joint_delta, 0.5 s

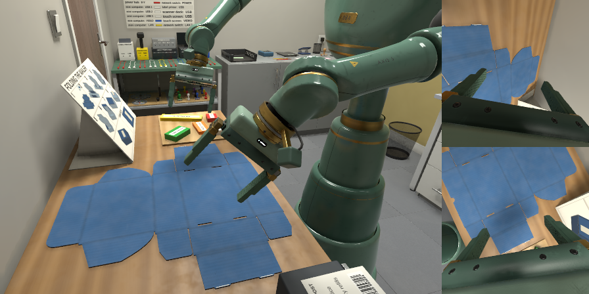R joints 52 28 -87 57 -106 39 -61, 522 -169 981, 28 38 -88, 93 -33 15, 110. L joints 24 10 -10 58 45 -50 75, 573 237 990, 59 -24 -77, 72 -28 64, 110. Torso joints 618. Base. Camera 703 612 1258, -30 -83 -47, -94 34 1

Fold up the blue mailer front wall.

R516497486495445493479500 L500500500500500501499500 B500500500
